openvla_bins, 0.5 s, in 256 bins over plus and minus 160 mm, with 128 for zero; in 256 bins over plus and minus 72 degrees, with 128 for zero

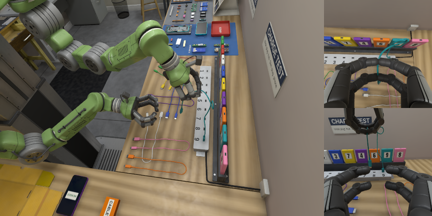R -15 17 743, 98 16 -9, -19 79 -58, 28, tips 18 -22 131, 18 22 131, -18 22 131, -18 -22 131. L 120 -52 666, 59 56 58, -17 79 -58, 0, tips 18 7 131, 18 -6 131, -18 -6 131, -18 6 131. Base. Camera 756, -14 -61 -78

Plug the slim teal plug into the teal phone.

137 111 145 125 141 118 58 128 128 128 128 128 128 128 128 128 128 128 128 128 128 128 128 128 128 0 128 128 128 128 128 128 128 128 128 128 128 128 128 128 128
